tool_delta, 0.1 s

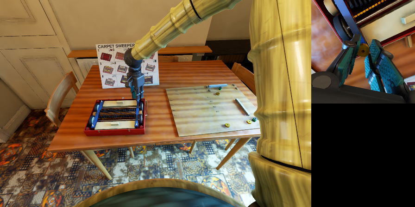R -106 501 576, -1 100 0, -75 -1 66, 20. Base. Head -8 44. Camera 1372, 0 70 71, 100 0 0

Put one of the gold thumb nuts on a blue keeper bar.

R501499502500500500480 B500500500
